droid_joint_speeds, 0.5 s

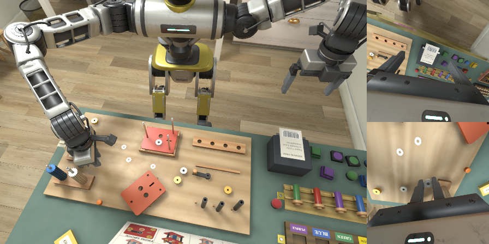R joints 106 43 -115 88 -78 77 -66, 500 -241 80, 1 0 -100, 95 30 1, 21. L joints 3 118 15 110 123 -95 25, 329 379 271, 0 0 -100, 0 100 0, 110. Torso joints 342. Base. Camera 758 60 742, -53 -4 -84, -7 100 0

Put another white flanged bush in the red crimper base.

[0.32, -0.13, 0.18, 0.35, 0.23, 0.24, 0.19, 0.91, 0.00, 0.00, 0.00, 0.00, 0.00, 0.00, 0.00, 0.00, 0.000, 0.000, 0.000, 0.000]
